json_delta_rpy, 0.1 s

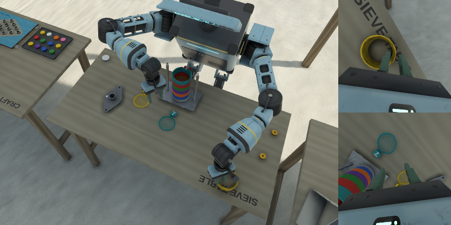R 466 -128 167, 9 11 -99, 81 -59 1, 53. L 696 317 63, 18 18 -97, 70 -72 -1, 24. Base. Camera 1116 240 1241, -48 -21 -85, -42 91 1

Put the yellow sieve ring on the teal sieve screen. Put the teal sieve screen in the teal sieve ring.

{"right": {"position": {"x": -2.7, "y": 3.9, "z": -4.6}, "rotation": {"roll": -0.5, "pitch": 0.2, "yaw": 6.6}}}
